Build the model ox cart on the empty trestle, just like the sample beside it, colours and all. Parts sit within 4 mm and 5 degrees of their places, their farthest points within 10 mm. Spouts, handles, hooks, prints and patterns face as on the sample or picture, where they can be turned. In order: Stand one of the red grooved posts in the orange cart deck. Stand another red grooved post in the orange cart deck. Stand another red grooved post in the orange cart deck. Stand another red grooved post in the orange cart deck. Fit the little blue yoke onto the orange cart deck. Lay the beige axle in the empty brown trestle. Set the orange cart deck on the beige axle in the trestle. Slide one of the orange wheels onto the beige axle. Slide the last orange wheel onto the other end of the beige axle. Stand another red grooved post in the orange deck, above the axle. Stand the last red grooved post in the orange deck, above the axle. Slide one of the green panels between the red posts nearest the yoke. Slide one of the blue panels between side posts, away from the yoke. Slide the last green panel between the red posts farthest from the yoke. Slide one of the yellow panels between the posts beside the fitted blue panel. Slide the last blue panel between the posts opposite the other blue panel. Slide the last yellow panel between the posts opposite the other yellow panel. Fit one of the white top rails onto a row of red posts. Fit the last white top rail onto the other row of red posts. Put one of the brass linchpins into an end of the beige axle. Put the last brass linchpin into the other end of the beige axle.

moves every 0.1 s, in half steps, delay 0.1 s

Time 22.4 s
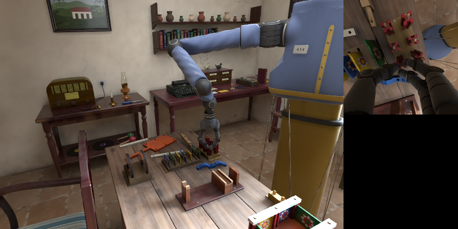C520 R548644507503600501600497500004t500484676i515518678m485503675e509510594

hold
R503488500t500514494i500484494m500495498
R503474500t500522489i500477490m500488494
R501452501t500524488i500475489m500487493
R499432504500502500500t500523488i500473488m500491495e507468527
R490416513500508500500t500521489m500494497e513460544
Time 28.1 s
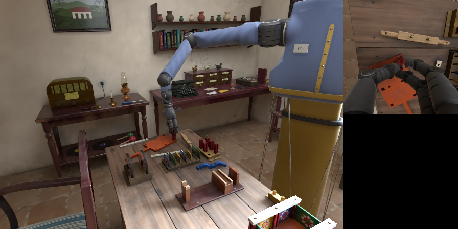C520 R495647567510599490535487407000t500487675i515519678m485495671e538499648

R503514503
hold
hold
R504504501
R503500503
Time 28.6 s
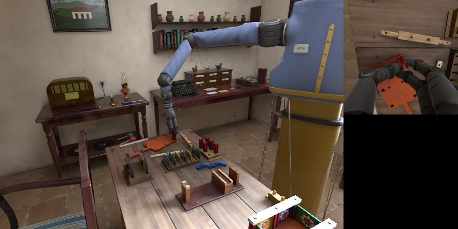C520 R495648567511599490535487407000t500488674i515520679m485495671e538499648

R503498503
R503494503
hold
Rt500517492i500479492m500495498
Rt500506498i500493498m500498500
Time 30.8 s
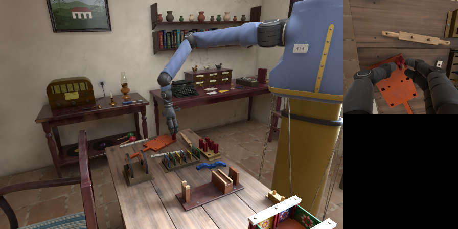C520 R494646568510599490535487407021t500478676i515521678m485521678e539499649

R511432491500496500500i500501500
R532436473500482500500i500501500
R555452453501470501500
R568472440503464503500
R572488436503462503500
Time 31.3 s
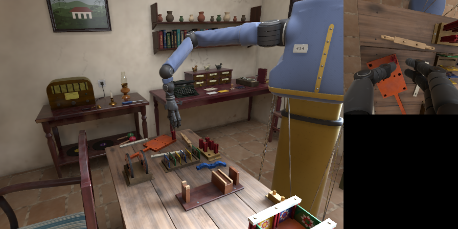C520 R500633563510599491545487412021t500477676i515521678m485521678e542497652

R572496439501462501500
R572498439501464501500
R572498442501464501500
R573496440500462503500
R572496439500462503500e463512452
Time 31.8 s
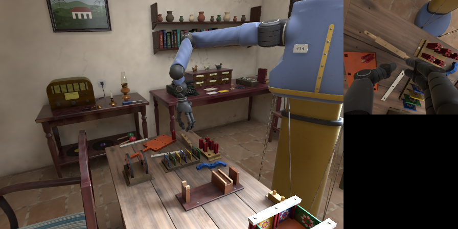C520 R519632546509600497573491432021t500478676i515521678m485521678e534500643

R572498439500462503500e460508446
R569496439500464503500
R573498440500464503500
R575498439500462503500
R570498440500462503500
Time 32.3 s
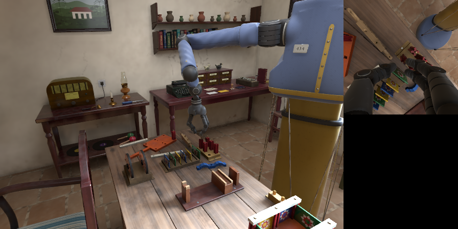C520 R537632530506600500592494462021t500477676i515521678m485521678e523503628

R568500443499466501500
R563502447499468501500
R554508457499472501500e474516438
R545516466499478501500e480514444
R532518476499484501500
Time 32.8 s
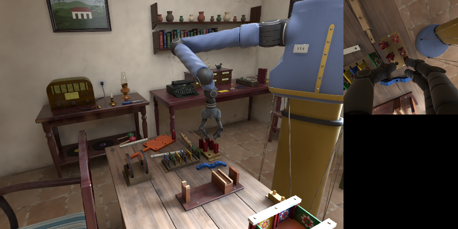C520 R555633515504600501600496494021t500478676i515521678m485521678e512509604

R521516484500490500500
R513512490
R507506496500498500500
hold
hold
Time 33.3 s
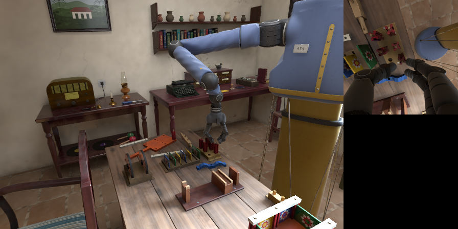C520 R558637512503600501600497501021t500478676i515521678m485521678e510512598

hold
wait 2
R506500500499498501500
R508502503497496503500
R508508503497496503500
R507514501497496503500
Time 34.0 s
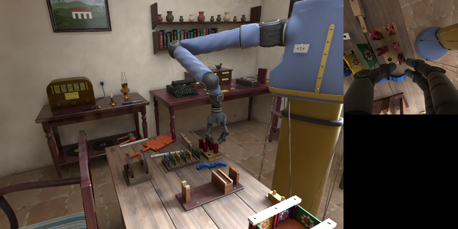C520 R559638512502600500600498503021t500478676i515521678m485521678e511513599

R507520501
R504524501
R503520500
R503512500
R503504500499500501500
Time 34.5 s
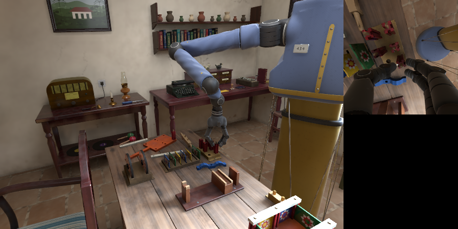C520 R560644512501600499600499504021t500478676i515521678m485521678e511515599

hold
hold
Rt500503501i500495500m500497501
Rt500504501m500496501
Rt500505500i500495500m500495500
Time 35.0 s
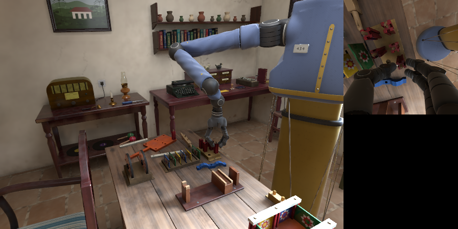C520 R560644512501600499600499504018t500479677i515519678m485520678e511516599

Rt500506500i500494500m500494500
Rt500501500i500499500m500494500
Rm500494499
Rt500500499m500494500
Rt500503499i500497499m500497500
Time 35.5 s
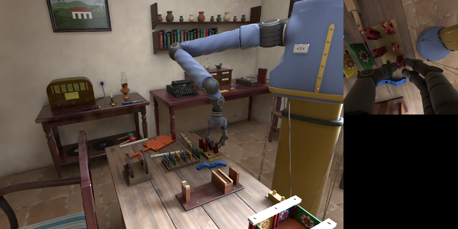C520 R560644512501600499600499504011t500481677i515518679m485511678e511516599

Rt500506498i500494498m500498499
Rt500510496i500492497m500496497
Rt500511496i500489496m500495497
hold
hold
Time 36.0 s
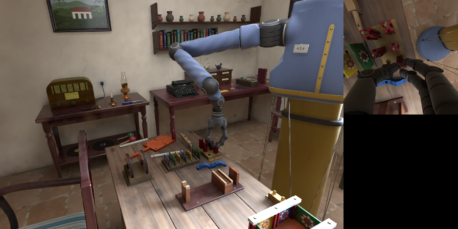C520 R560644512501600499600499504006t500484676i515518679m485506676e511516599

R504486499t500515493i500483493m500494497
R503472500t500523488i500475489m500488493
R501452499t500525487i500473488m500487493
R499432499i500472487m500491496
R489414500501504501500t500522489e503456523
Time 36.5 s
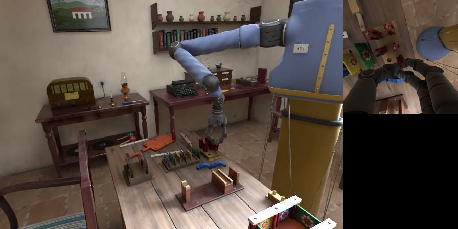C520 R559637512501600498600499504000t500488675i515519679m485496671e511512601

R476408504503508500500e506448534
R453418510503518497500
R431438519503526497500
R412462523503532497500
R407484526503536497500
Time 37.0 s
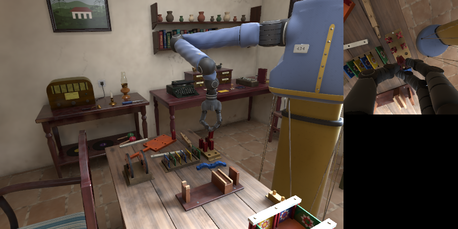C520 R547617515502600499599498489000t500487675i515519679m485496671e516501614

R404496526503538497500
R407498526501536499500
R407498526501536499500
R405498527501536499500e514490525
R405498527501536499500
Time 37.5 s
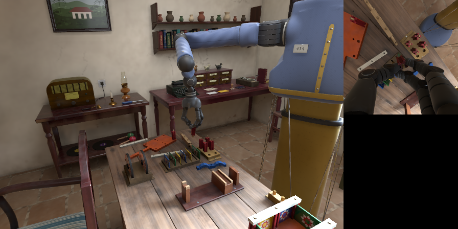C520 R523617521505600499591495459000t500487675i515519679m485496671e520500623

R404496526501538499500
R408496527501538499500
R405496527500536500500t500521490i500470486
R405498527499536499500
R407502526499536499500
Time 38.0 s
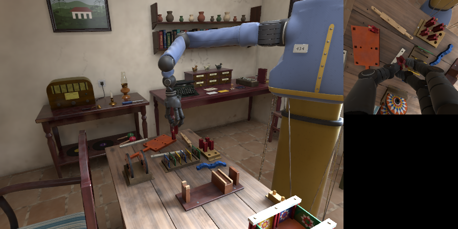C520 R494617529509600498570492429000t500487675i515519679m485496671e523499627

R408518524500536500500
R415538523501532499500e487506476
R432554520500528500500e484510473
R445560516499522501500e486512475
R463558511499516501500e489518477
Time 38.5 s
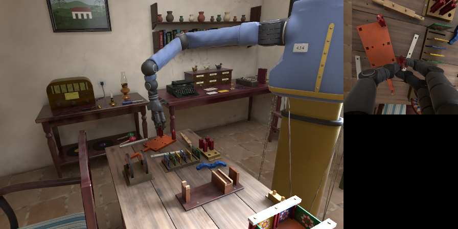C520 R473625535510599495547490412000t500487675i515519679m485496671e520500623

R475550509499510501500
R484538504499506501500
R492524503500506503500
R497514503
R501504501
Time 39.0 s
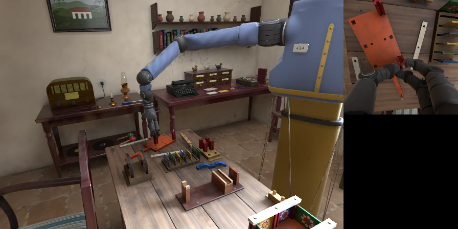C520 R465637537510599493538490408000t500487675i515519679m485496671e518503619

R503500500500500500500
hold
hold
hold
hold
R503504500497502500500t500520490i500469485
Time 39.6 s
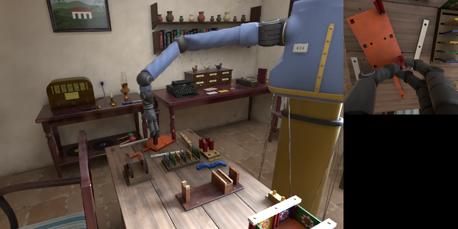C520 R465638537510599493537490408000t500487675i515519679m485496671e518504619

R501514501496502499500
R501516501496502499500
R500512500496502499500
hold
R503498500
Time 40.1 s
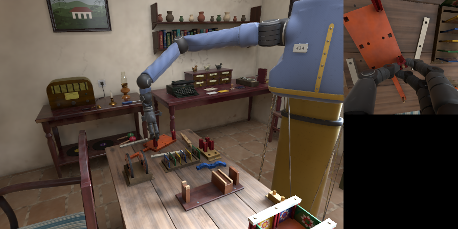C520 R464642537511599489536486408000t500487675i515519679m485496671e518505619

R506500500
R504502501
R503504500
R503504500
hold
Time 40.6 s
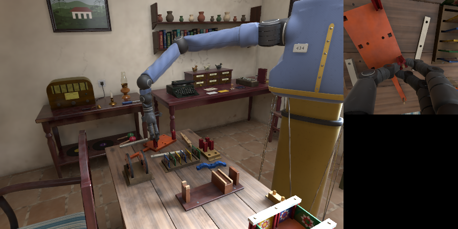C520 R464643537511599489536486408000t500487675i515519679m485496671e518505619

hold
hold
R504502499
R503508500
R503512500501500501500
R504514501
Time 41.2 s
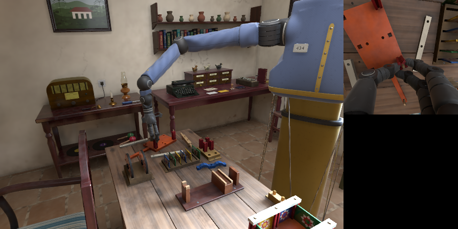C520 R464645538511599490536487408000t500487675i515519679m485496671e518506618

R504516501
R504516501t500520491i500469484
R503514503
R503516503
R503516503t500524487i500474490
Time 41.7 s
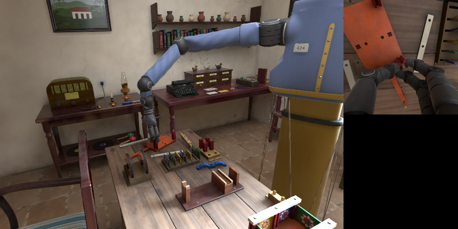C520 R464647538510599490536487408000t500487675i515519678m485496671e518507617

hold
hold
hold
R504506504
R506502506
R506498506
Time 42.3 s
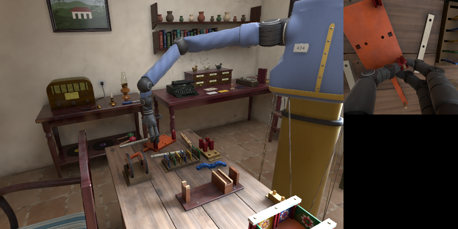C520 R464647538511599490536487408000t500489674i515520679m485496671e518507617

R504496507
hold
R504496504t500517492i500479492m500496498
R504496501t500506498i500492498m500499500
Rt500499500i500501500m500501500
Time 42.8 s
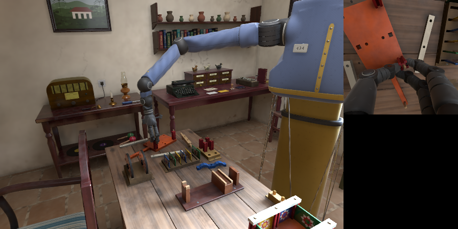C520 R464647539510599490536487407000t500489674i515521679m485496671e518507618

Rt500498499i500502500m500502500
Rt500497499i500503499m500504500
Rt500496500i500503500m500505501
Rt500495501i500503499m500517504
Rt500494502i500501499m500518506
